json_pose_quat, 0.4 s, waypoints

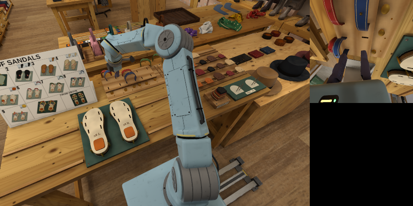R 694 58 91, 21 2 -98, -95 -23 -21, 36. Base. Camera 10 151 626, 58 -28 -77, -43 -90 0
{"arm": {"position": [0.694, 0.058, 0.091], "rotation": [0.073, -0.781, 0.616, -0.074], "gripper": 0.036}, "base": [0.000, 0.000, 0.000]}

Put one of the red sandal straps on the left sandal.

{"arm": {"position": [0.750, -0.006, 0.083], "rotation": [0.064, -0.712, 0.697, -0.058]}}
